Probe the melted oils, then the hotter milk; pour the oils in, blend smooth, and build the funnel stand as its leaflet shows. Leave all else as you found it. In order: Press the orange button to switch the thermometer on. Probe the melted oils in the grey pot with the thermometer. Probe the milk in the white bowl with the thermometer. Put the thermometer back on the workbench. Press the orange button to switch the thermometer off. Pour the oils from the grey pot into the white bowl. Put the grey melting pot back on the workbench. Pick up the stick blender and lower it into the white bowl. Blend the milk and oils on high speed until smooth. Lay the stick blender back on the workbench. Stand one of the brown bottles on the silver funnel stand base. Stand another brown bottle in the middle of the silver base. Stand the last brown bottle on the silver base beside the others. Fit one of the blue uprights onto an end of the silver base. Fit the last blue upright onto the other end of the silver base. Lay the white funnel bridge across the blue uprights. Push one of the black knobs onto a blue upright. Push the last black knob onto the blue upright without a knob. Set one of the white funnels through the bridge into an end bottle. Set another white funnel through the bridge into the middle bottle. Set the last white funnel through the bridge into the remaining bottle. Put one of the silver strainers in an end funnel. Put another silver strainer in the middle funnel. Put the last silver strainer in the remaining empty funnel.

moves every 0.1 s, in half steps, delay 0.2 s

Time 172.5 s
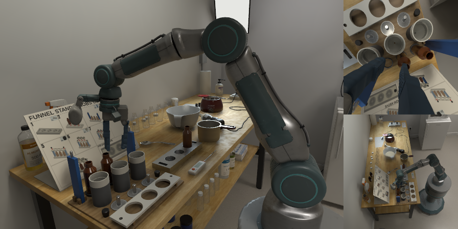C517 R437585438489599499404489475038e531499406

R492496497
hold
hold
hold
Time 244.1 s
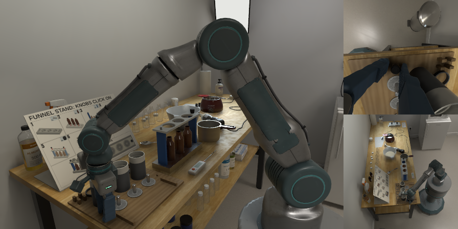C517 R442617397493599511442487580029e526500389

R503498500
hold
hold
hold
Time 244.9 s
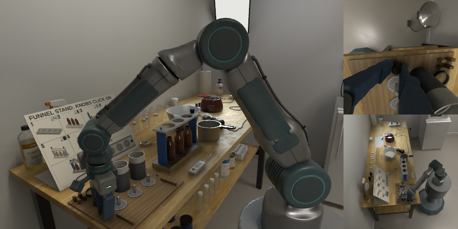C517 R442617396493599510442487581020e526500389

R575440537
R584444554
R577444567
R562444580
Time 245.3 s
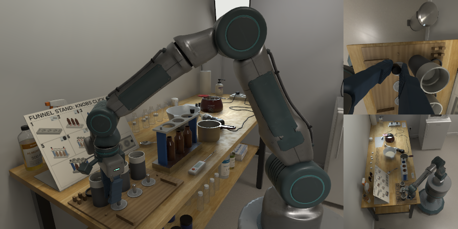C517 R450604401492599510442487580020e538494390

R549442588
R542442593
R541442594
R541442594
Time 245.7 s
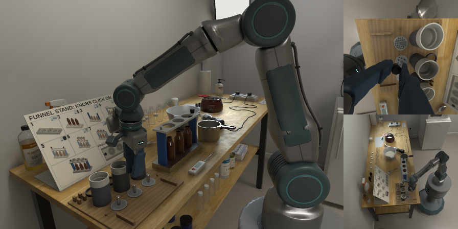C517 R463593416492599510442487581020e553489393

R538442595
R538442595
R538442595
R540442593
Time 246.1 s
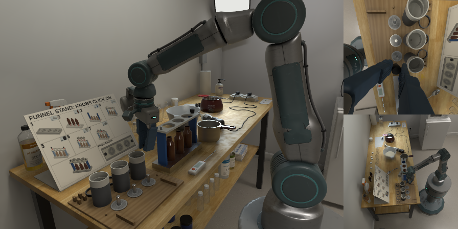C517 R472581436492599509442488581020e560487396

R538446589
R530456573
R522468554
R513482530
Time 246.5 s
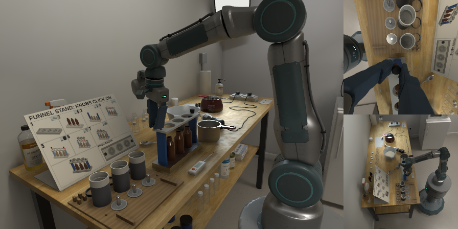C517 R480569455492599509442488581020e563487398

R506490512
hold
hold
hold
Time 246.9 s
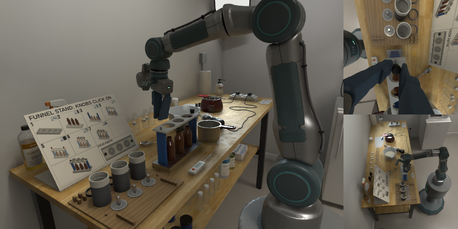C517 R483565462493599510442487581020e563487400

hold
hold
R501498496
hold
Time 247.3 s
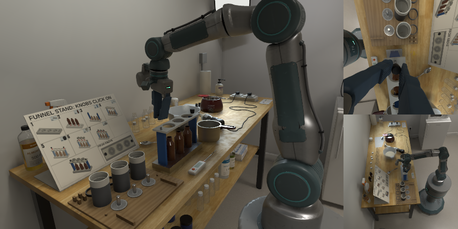C517 R482565463493599510442487581020e563487400

hold
hold
R503516500502500501500
R506532499503500502500
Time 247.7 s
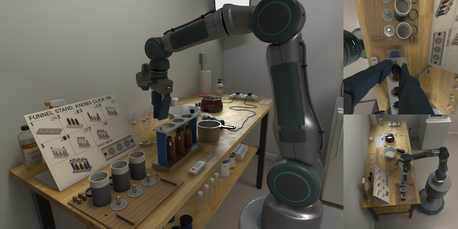C517 R482565462493599510442487581020e563487400

R506532499
R504520498
R501514498
R501512498
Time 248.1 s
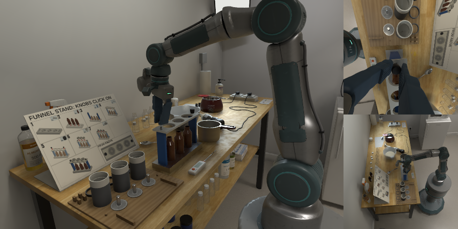C517 R483570462492599512442486580020e563487400

R501506498
R503504500
hold
hold
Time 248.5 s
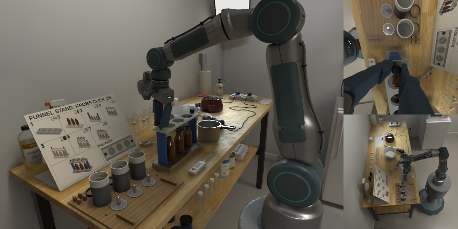C517 R483573462492599512442486580020e563487400

hold
R502506497
R502514497
R501520498
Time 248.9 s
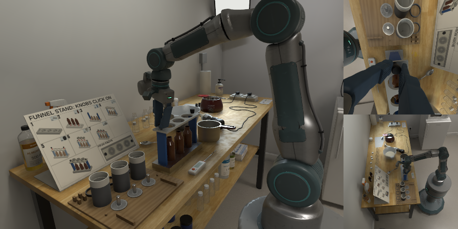C517 R483574462492599512442486580020e563487400

R501522498
R502520497501500498500
R504518498
R504504498
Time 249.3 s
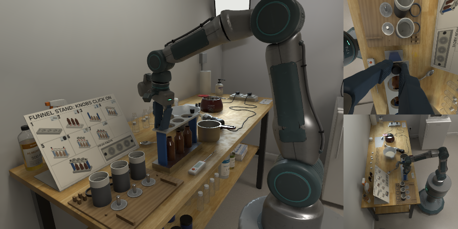C517 R483575462491599512442485580020e562487401

R504492498
R502488497
hold
hold
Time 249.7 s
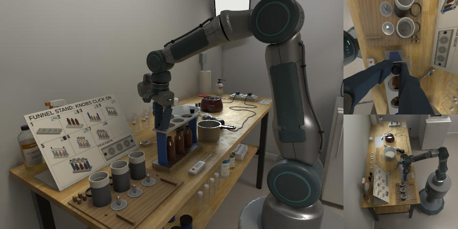C517 R483575462492599512442485580020e562487400

hold
hold
R503502500
R503506500
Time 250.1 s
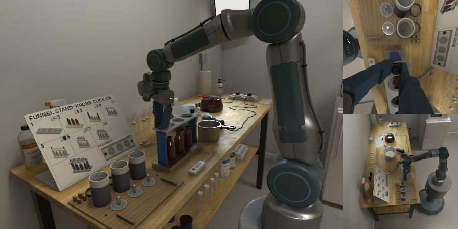C517 R483574462492599513442485580020e563487400

R501506498
hold
hold
hold
